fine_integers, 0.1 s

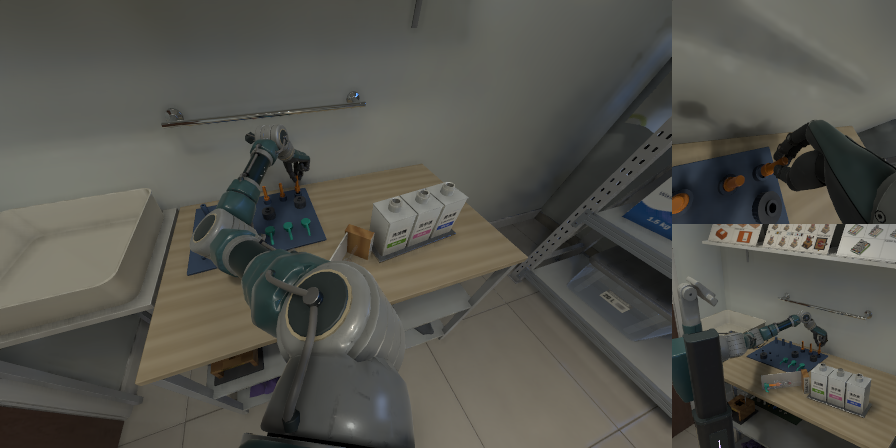R 282 -776 96, 0 1 -100, -32 -95 -1, 3, tips 15 39 124, 24 57 125, 7 56 125, -10 41 58, -21 41 53. Base. Head -84 45. Camera 61 -87 566, 7 -70 -71, -99 -10 0
28164,-77591,9558,-30924,5005,4,257,1535,3904,12445,2448,5675,12547,675,5647,12522,-988,4062,5805,-2130,4072,5262,0,0,0,-14668,7854

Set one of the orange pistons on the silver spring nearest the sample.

26498,-76575,11187,-31007,4400,30,0,1618,5214,12001,2237,5018,12323,627,5033,12243,-1038,4102,5722,-2107,4103,5214,2,-1,-1,-14665,7854
